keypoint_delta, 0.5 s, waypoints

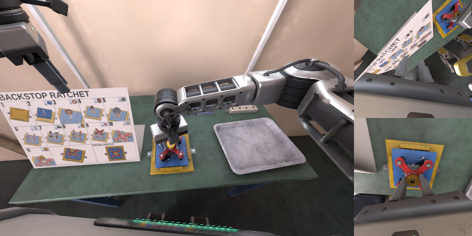R -24 413 217, 0 100 0, 92 0 38, 33. L -283 167 248, 0 100 0, 63 0 -78, 30. Base. Head 4 50. Camera 499, 0 77 64, 100 0 0

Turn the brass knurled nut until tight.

R501499500531500533464500467 L500500500 B500500500 E499500
